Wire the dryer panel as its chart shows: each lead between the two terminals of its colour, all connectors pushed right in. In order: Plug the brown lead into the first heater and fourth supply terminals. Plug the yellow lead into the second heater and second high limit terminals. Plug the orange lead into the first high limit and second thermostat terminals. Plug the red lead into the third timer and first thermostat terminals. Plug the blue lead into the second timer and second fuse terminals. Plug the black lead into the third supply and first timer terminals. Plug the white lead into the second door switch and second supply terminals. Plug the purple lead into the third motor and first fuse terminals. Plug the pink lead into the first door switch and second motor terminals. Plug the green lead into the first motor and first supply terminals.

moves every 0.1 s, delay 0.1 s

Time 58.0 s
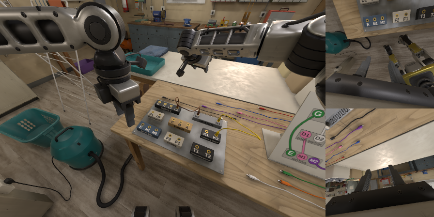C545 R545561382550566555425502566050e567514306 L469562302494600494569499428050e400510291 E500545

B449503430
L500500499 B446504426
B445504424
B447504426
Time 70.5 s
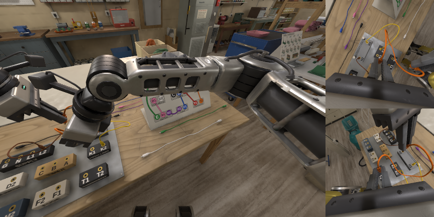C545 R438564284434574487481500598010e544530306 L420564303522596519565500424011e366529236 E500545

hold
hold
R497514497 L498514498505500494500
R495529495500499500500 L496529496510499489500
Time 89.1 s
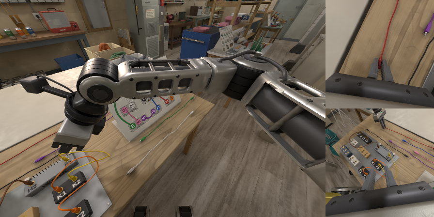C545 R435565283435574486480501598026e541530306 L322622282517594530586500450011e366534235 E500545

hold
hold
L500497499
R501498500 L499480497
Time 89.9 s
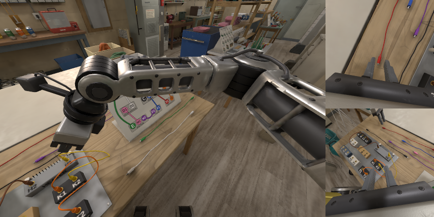C545 R435564283435575487480500598026e541529306 L321607280517594530586500450026e366527227 E500545

R501495501 L497436494
R502494501 L498435496500501499500
R504494503500499500504 L501437499499503499504
R515492514501495498500 L514445511498511501500
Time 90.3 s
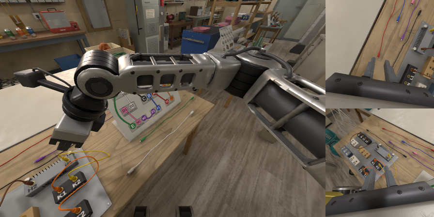C545 R436561283435575487480500598026e542528306 L319579278517594530586500449026e368522219 E500545

R528491526501491495503 L528455524497520502504
R537490534501488494500 L538467533496526503500
R540491536502487494505 L542478536495528504505
R540491536503487494500 L543485536496530504500
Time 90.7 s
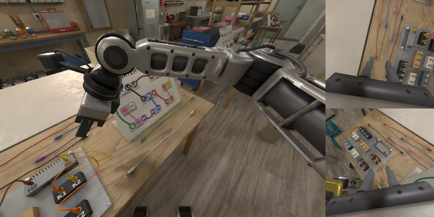C545 R446558292441578481469500595033e549528306 L329559286520596521571500430033e367521224 E500545

R538491534503487494503 L540489534497528504503
R527494525502491495500 L529493525498520503500
R516497514501495496500 L517497515499511502500
R509498508501497497500 L510499508500507501500
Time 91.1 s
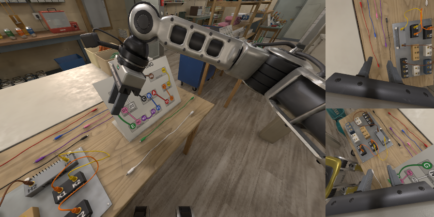C545 R461554306451583474453500588041e556528306 L344553299519598508541500409041e366528237 E500545

R508498507501497498500 L509498508500506501500
R509498508501498499500 L509498509500506502500
R509498509501498498500 L510498508499506502500
R509498508501497498500 L510498507499506501500
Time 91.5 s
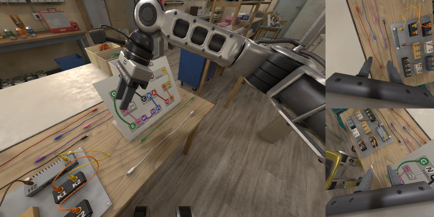C545 R465553310454585473449500586041e557527306 L349553303518598506531500405041e367530241 E500545

R508498508501497498500 L509497508500505501500
R509498508501498498500e503494499 L509498508499505502500
R515497514503496497506e503490499 L516497514499509504503
R530494527506493492500 L531493526499517508500
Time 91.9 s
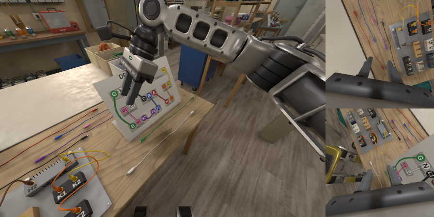C545 R469553313458586473446500584041e558526306 L353552306516599504524500403041e367529243 E500545

R541491538508491488500 L543490536499521513500
R545489541510490487500e499489498 L548489539500521516500e510485533
R545489540512490485500e500477495 L548490538501519517504
R544489539514492484500 L547489538502518519500
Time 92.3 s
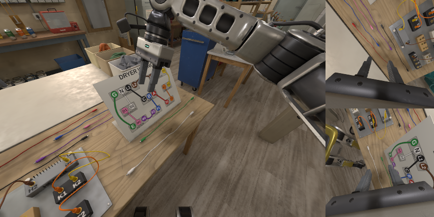C545 R484549327474594478436500577047e558520306 L369548320499600500496500400044e370524254 E500545

R545487540516493484504 L548489539504517520500e519482535
R545489541517493483500 L549489539506515520500e522474532
R546488541518493482500 L549488538507514521500e527469531
R545488541520494482500 L549489538508513522500e532469531
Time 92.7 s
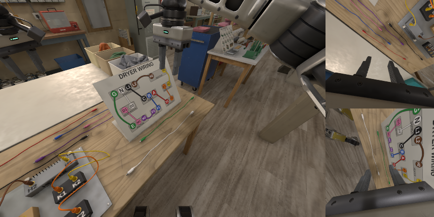C545 R503544344498600498428500569051e559509303 L389543336471595509472500404048e378516270 E500545

R546488541521494482500 L549489538510512522504e536475532
R546488541522494482500 L550489539511512523500e540482533
R545488541523495482503 L550489538512511523500
R543489539523496483500 L549489537513510522500
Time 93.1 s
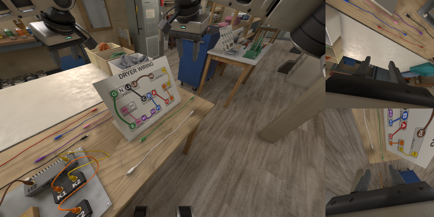C545 R523539362523593528422500562051e564504301 L410538353444578528454500411052e394505284 E500545

R540490536522496484500 L546490534513509520500
R534491531519496486496 L539492529512507517500
R524493522514497490500 L528494521509505513503
R511496510508499495500 L514497510505503506500
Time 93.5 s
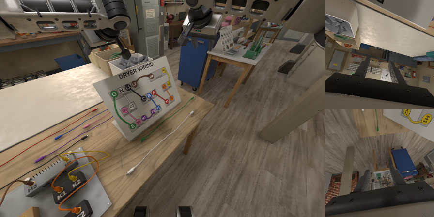C545 R540535377540573556418500558050e572503299 L430534367429552548444500417052e413503295 E500545

R502499502 L503499502502502501495
hold
L499500500500500500500
hold
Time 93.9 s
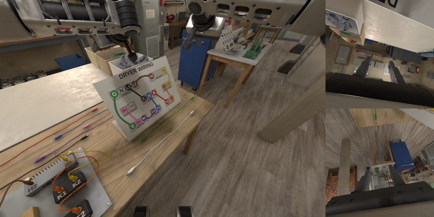C545 R543533380542567561418500557050e574504298 L433533370428546553441501419050e416503297 E500545

hold
R500500500
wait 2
B498500503
B490500514
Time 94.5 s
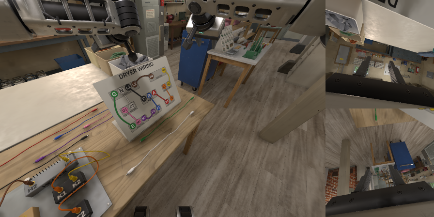C545 R543534380542567561418500557050e574504298 L433533370428546552441500419050e416503297 E500545

B479499530
R498498498 L498499497 B467499546
R497498498 B458498559
L498499498 B453497566
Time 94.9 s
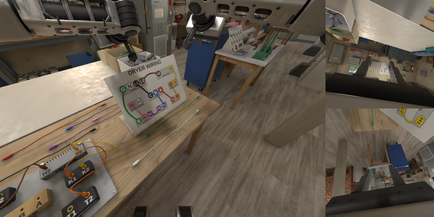C545 R543534380542567561418500557050e573504298 L433533370428546552441500419050e416503296 E500545

B452497569
R501500500 B453497567
B458498560
B465498549
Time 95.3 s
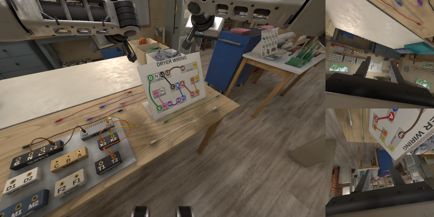C545 R543534380542567561418500557050e573504299 L433533370428546553441500419050e416503297 E500545

L502500501 B476499535
R502501501 B488499519
L502501503 B501500510
R502502502 L502501503 B515500515
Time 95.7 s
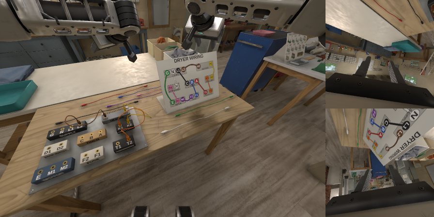C545 R543533380542567561418500557050e573504299 L433533370428546553441501419050e416503297 E500545

B529501529
L498502502 B541502545
R498501502 L497502502 B551503557
R498500501 B558503565
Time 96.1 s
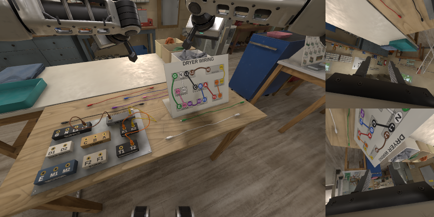C545 R543534380542567561418500557050e573504299 L433533370428545553441500419050e416503297 E500545

R498500501 L499501500 B561504568
B561504568
B557504564
B550503556
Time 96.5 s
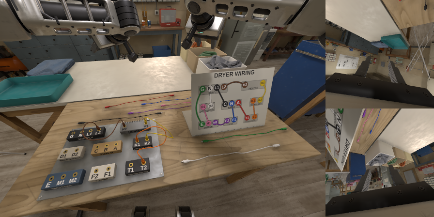C545 R542534380542567561418500557050e573504298 L433533370428546552441500419050e416503296 E500545

B540502545
R501499498 B527501531
R502499498 L501498499 B513500515
R503498497 L502498499
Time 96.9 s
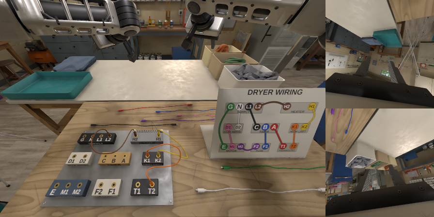C545 R542534380542567561418500557050e573504298 L433534370428546552441500419050e416503296 E500545

hold
hold
R499501501
hold
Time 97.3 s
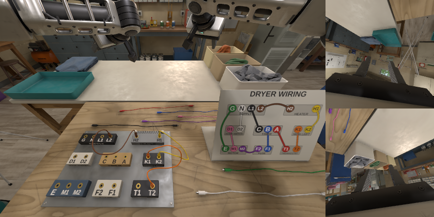C545 R543533379542567561418500557050e574504299 L433533370428546552441500419050e416503297 E500545

hold
R498516501500504500500 L499516497498496497500
R496533502500509500500 L497533494496491495500
R496549503500513500500 L497549495495488493500
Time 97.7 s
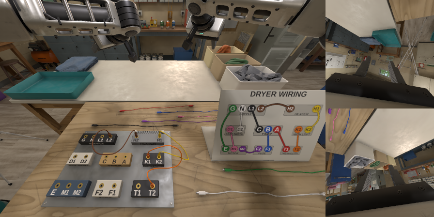C545 R543536380543567560419500559050e573505299 L433535370428547550443501418050e416504298 E500545

R498556502500514500500 L498556496495487492500
R499560501500512500500 L499560497496488492500
R500559500500510500500e483528508 L499560498497489493500e509528509
R500557499500508500500 L500558499498491494500
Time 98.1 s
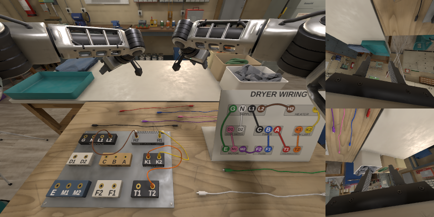C545 R542559380554567551431500573050e565516304 L432558368426558534459500409050e420516302 E500545

R500554499500507500500 L500554500499494495500
R500551499500505500500 L500551500499496496500
R499547500500504500500 L500548500499496497500
R500542500500503500500 L500543500499497498500
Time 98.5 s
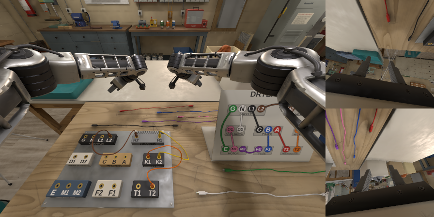C545 R542582380559567545440500580050e559529306 L432582368428565524468500405050e423528304 E500545

R500538500500502500500 L500537500499498498500
R500530500 L500529500
R500521500500501500500 L500521500500499499500
R500511499 L501511500
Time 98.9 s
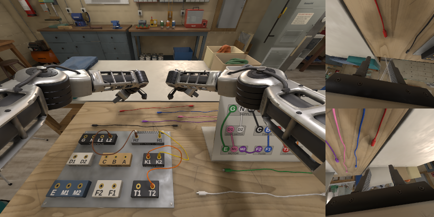C545 R542598380561567543443500582050e554539306 L432598368428567521472500404050e427538305 E500545

L500504500
R500500500
hold
R500502500500500500481 L500502500500500500480
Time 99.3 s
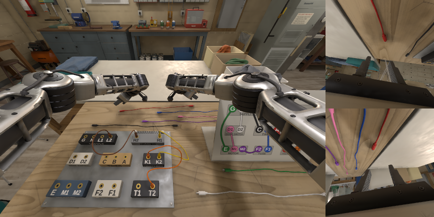C545 R542601380561567542443500582050e553541306 L432601368429567520473500404050e428540305 E500545

R500514500 L500513500
R501527499500500501500 L500527500
R501532499 L500532500
R501530500 L500530500
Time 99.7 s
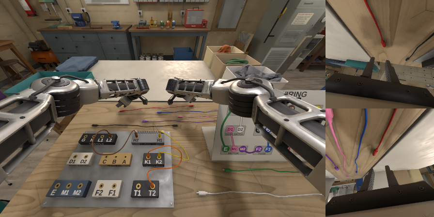C545 R542609380561567542443500582031e552544305 L432609368428567520473500404030e430543304 E500545

R500526500 L500526500e512513498
R500522500 L500522500
R500517500 L500516501
R500512500 L500513500
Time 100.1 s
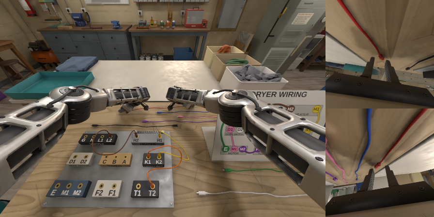C545 R542620380561567542443500582031e547552303 L432619368428567520473500404030e435550303 E500545

R500506500
L501502500
hold
R500501500500500500469 L501502500500500500470
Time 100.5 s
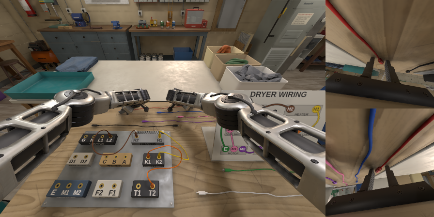C545 R542622380561567542443500582031e545554302 L432622368428567520473500404030e436552303 E500545

hold
R500501500
L499502499
hold
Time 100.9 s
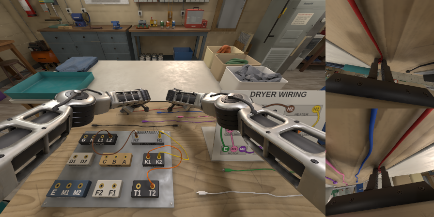C545 R542622380561567542443500582010e545554302 L432621368428566521473500404011e437552303 E500545

hold
hold
R494479500499501501500e503483507 L501480500498500497500
R487457500498503503500 L503457500497500495500
R483440500497505504500 L503439502498499493500
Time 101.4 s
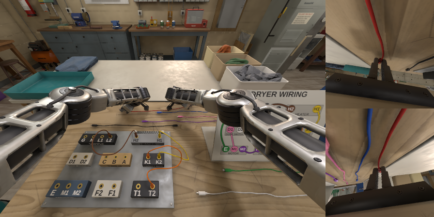C545 R540616380561568541444500583010e546551303 L433616368430568520472500404011e434550303 E500545

R482437499496506505500 L504437501498499492500
R481435500496506506500 L505435502497500490500e481460501
R481435500496506507500 L505436501496500488500
R481436498495506510500 L507436501495499484500
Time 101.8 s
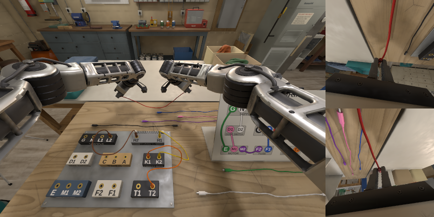C545 R533589379558575532451500587010e546537306 L435589368440578517472500404011e424534304 E500545

R481440495493508513500 L509440500494499480500
R482453488493515515500 L514453497494498479500
R482468479495522515500 L517468493494498479500
R484481474497527514500 L519482491495497481500
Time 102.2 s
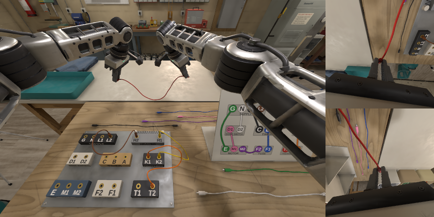C545 R525567376545588516467500594010e536524305 L440567368464593509474500403011e420522303 E500545

R487490472498528513500 L520490490496496482500
R488496471499529512500 L520497488496496484500e492499497
R488499470500529511500e533499505 L520499488496496485500e491502497
R487500469501529510500e537498503 L519500488497496486500
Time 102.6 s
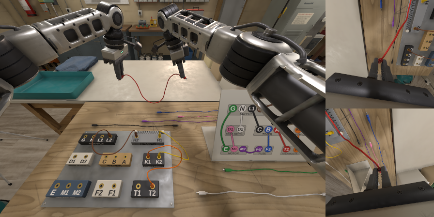C545 R518562364531595498508499600010e539520305 L448562363489599502479500402011e417520302 E500545

R488501469502529510500e537495503 L519501488497497486500
R487502469503529510500e538492499 L520501488497497486500
R487503469504529510500e536492498 L520501488497496486500
R486502468505529509500e535497496 L520501488498496486500
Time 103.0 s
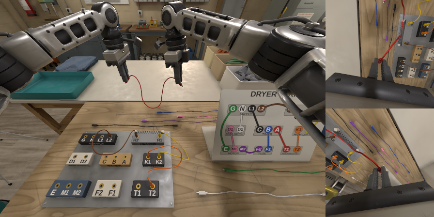C545 R513562351515599493549499587010e555518306 L456563358510600498484499401011e413523300 E500545

R486503469506530508500e530501496 L520502488498496486500
R486503469507530508500 L520501488498496486500
R486502470507529507500 L520501488498497485500
R485502470508529506500 L520501488499497485500
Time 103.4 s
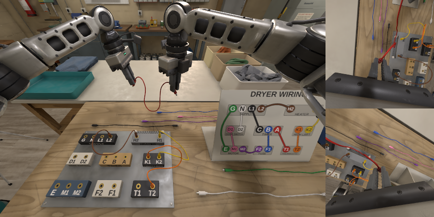C545 R507563338501600500581499558010e568518304 L465563353530595497490500401011e408528299 E500545

R484502470509529505500 L520501488499496486500
R485501471509529504500 L520501488498496486500
R485501471509529503500e496489499 L521501488499497486500
R485502472510529501500 L520501488499497486500
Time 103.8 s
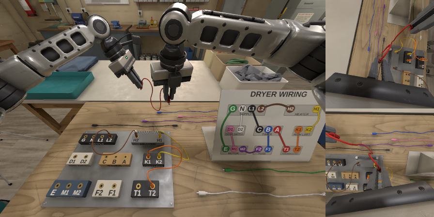C545 R501563325497599513598500519010e572517303 L474564348549587497495499400011e403534296 E500545

R486501473510528500500 L519501488499496486500
R487501477508524500500 L516501490500496488500
R490501482507520500500 L514501492500498490500
R494500489504512500500 L508500495500499494500
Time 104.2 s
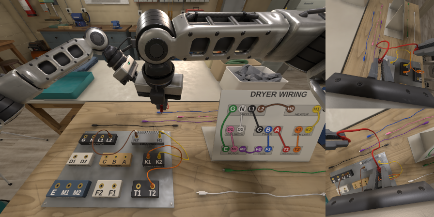C545 R495564314505596526598500482010e565512303 L481564343565576500500500400011e399541293 E500545

R498500496 L503500498
hold
hold
hold
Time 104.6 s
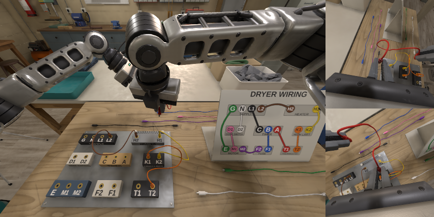C545 R494564313507596528597501475010e562511303 L483564342567574500501499400011e398543291 E500545

hold
hold
B494500505
B482500516
B467499530
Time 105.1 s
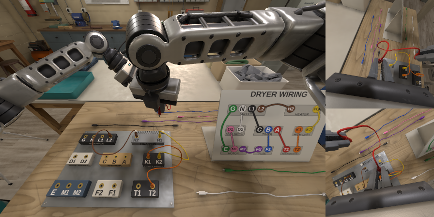C545 R494564313507596528597501475010e562511303 L483564342567574500501499400011e398543291 E500545

B454498542
R499499498 L499498498 B445498550
L499499499 B442498553
B444497551
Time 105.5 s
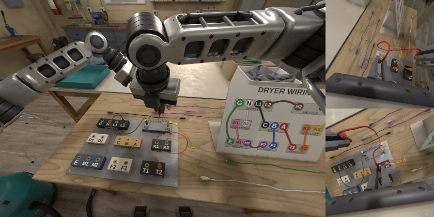C545 R494564313507596528597500475010e562511303 L483564342567574500501499400011e398543291 E500545

B451498544
B463499534
B479499520
L501502502
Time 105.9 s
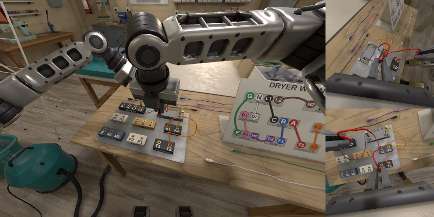C545 R494564313507596529597500475010e562511304 L483564342567574500501500400011e398543292 E500545

R502501503
hold
hold
hold
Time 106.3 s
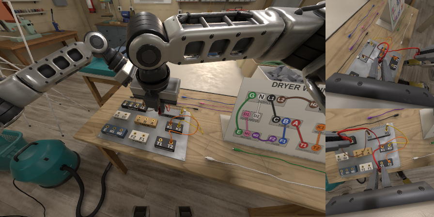C545 R494564313507596528597501475010e562511303 L483564342567574500501499400011e398543291 E500545

hold
R500500500
hold
hold
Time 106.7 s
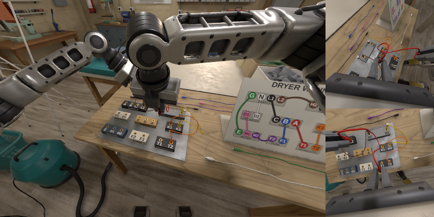C545 R494564313507596528597501475010e562511303 L483564342567574500501499400011e398543291 E500545

hold
hold
R500514500507500498500 L501514500
R499530501514500496500 L501529501
R499545501519500494500 L501544501
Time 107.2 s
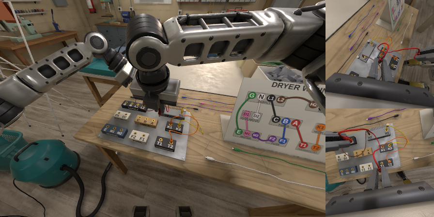C545 R494566313508594532597500475010e561511304 L483566342567574500501500400011e398544291 E500545

R499553501521501494500 L500552500
R500555500518500496500 L501554499
R500551500513500497500e473525503 L500551500e502519494
R501544500508500498500e479523501 L500545500e503515495
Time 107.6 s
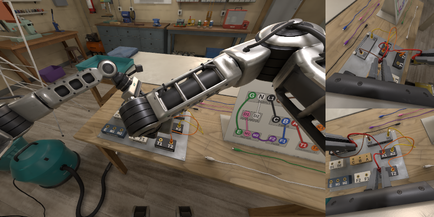C545 R494587313515581556597500474010e549519306 L483587342567574500501499400011e399553289 E500545

R500537500505500499500e484522500 L500537500
R500529500503500500500e488518499 L500528500
R500521500502500500500 L500521500
R500510500 L500511500
